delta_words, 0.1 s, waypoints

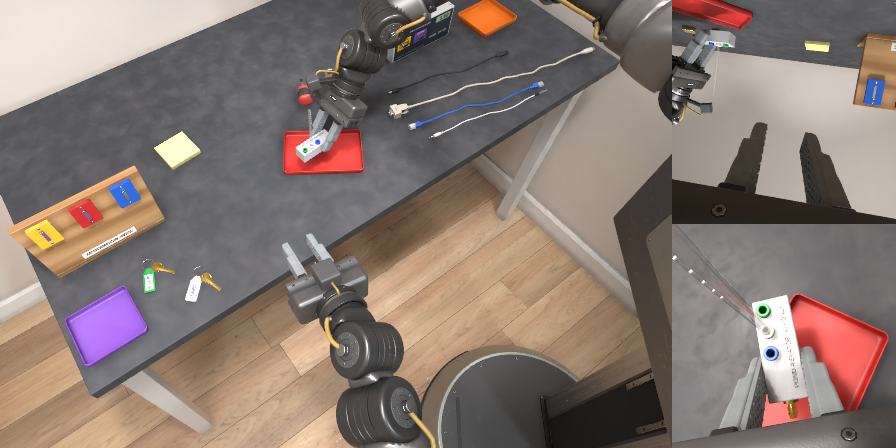R -31 811 700, -40 86 -32, -66 -3 75, 30. L -55 680 367, -46 24 85, -89 -8 -46, 30. Camera 888, 0 86 52, 100 0 0

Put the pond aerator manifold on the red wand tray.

R right 11 down 24 away 27 tipnear 2 cw 6 tipright 1 close 29 L left 1 tipaway 0
